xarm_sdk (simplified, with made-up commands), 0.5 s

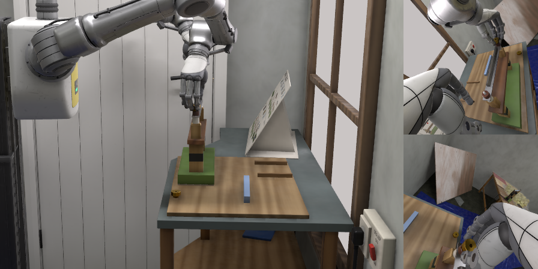R 488 -107 256, 0 0 -100, -43 -90 0, 19, tips 16 33 134, 25 68 136, 7 70 136, -11 63 131. L 525 202 306, 0 0 -100, -50 87 0, 20, tips 14 -26 134, 16 -76 135, 7 -47 80, -11 -43 71. Camera 232 -1849 609, 15 96 -25, 99 -15 1
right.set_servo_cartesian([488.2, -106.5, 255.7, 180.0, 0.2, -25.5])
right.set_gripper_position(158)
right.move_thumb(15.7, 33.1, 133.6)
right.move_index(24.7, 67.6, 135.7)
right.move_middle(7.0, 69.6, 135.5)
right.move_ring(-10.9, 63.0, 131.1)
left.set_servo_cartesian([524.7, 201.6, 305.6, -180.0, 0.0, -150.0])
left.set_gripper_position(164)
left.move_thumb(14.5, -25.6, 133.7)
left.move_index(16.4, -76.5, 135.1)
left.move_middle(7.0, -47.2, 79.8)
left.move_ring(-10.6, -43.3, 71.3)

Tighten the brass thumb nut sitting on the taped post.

right.set_servo_cartesian([487.8, -107.1, 254.7, 180.0, 0.2, -88.6])
right.set_gripper_position(37)
right.move_thumb(17.7, 64.0, 120.7)
right.move_index(22.4, 49.0, 128.7)
right.move_middle(6.4, 58.9, 131.4)
left.set_servo_cartesian([524.3, 201.7, 305.7, -179.9, 0.0, -150.0])
left.set_gripper_position(166)
left.move_thumb(14.7, -26.2, 133.8)
left.move_index(16.2, -76.0, 135.0)
left.move_middle(6.9, -47.4, 80.0)
left.move_ring(-10.7, -43.3, 71.4)
